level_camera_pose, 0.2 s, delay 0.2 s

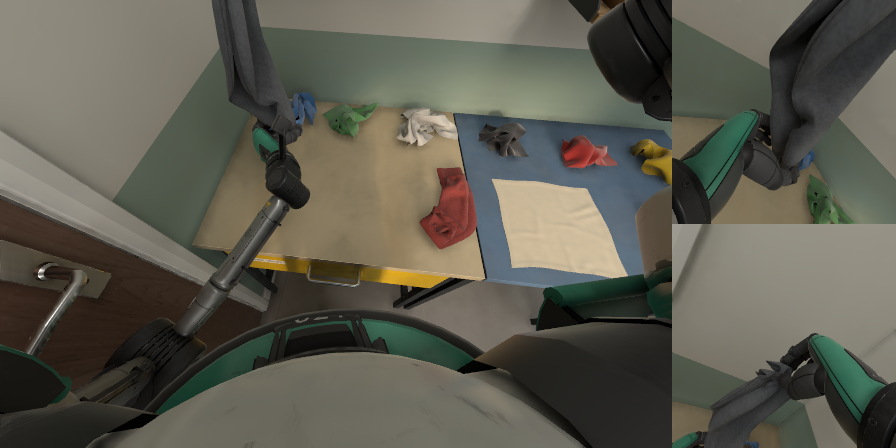R -142 65 432, -47 87 14, -83 -50 25, 0, tips 15 45 122, 21 60 126, 4 59 126, -13 52 122, -28 54 109. L -116 362 458, 32 26 91, 94 0 -33, 52, tips 15 -16 124, 20 -82 125, 4 -84 125, -13 -82 122, -28 -84 110. Base. Head -8 57. Camera 1321, 1 88 47, 100 -1 0
R464516358453587514417450525000t500500500i500500500m500500500r500500500l500500500 L471590365532526591594500467052t500500500i500500500m500500500r500500500l500500500 B500500500 E500500

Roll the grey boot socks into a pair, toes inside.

Rt504522489i500483493m501491496 L471590365532526591594500467050t500501500i500503500m500504500r500503500l500502500
